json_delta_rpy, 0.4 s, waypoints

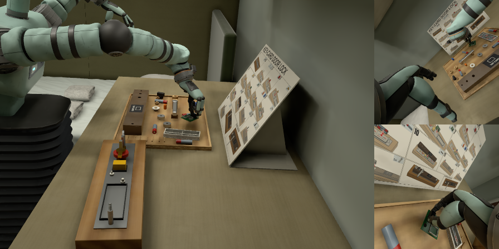R 650 -141 869, 0 0 -100, 53 -85 0, 2, tips 13 28 104, 15 49 105, 5 37 56. L 384 132 1084, 0 0 -100, -100 0 0, 81, tips 13 10 103, 18 -89 104, 3 -90 105. Base. Camera 474 -1218 1327, 13 90 -41, 99 -12 5

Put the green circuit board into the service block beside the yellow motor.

{"right": {"position": {"x": -19.1, "y": -30.2, "z": 27.6}, "rotation": {"roll": -0.1, "pitch": 0.0, "yaw": -10.2}, "grip": 0.00, "thumb": {"thumb_x": 2.1, "thumb_y": 15.6, "thumb_z": -5.8}, "index": {"index_x": 0.9, "index_y": -15.0, "index_z": -6.4}, "middle": {"middle_x": 0.0, "middle_y": 0.0, "middle_z": -0.1}}, "left": {"position": {"x": 0.2, "y": 0.2, "z": -0.1}, "rotation": {"roll": 0.1, "pitch": 0.0, "yaw": 0.0}}, "base": {"forward": 0.0, "left": 0.1, "turn_left": 0.0}}
